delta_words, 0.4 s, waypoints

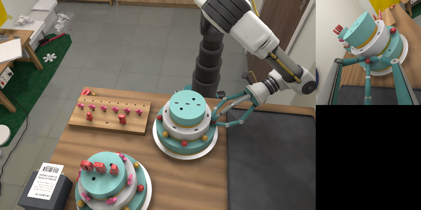R 176 717 476, -84 43 -33, 29 87 40, 15, tips 0 -15 199, 12 5 199, -13 6 199. Base. Camera 1638, -3 79 61, 100 4 0

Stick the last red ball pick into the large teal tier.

R right 0 open 6t500497500i502501500m498501500 B500500500
